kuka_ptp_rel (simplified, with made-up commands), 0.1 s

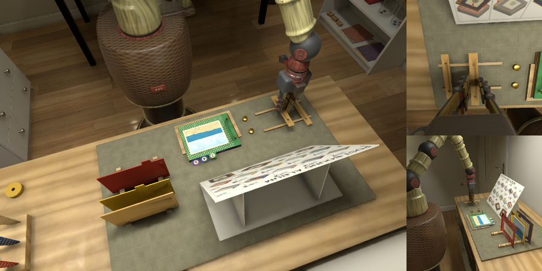R joints -44 51 -7 106 0 28 42, 465 426 70, 1 1 -100, 4 -100 -1, 21. Torso joints 286. Base. Camera 943 12 831, -51 11 -85, 28 96 -4

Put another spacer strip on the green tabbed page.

PTP_REL {A1 1.72, A2 -1.43, A3 0.84, A4 2.12, A5 0.03, A6 -1.50, A7 -1.75}
GRIP(0.0)
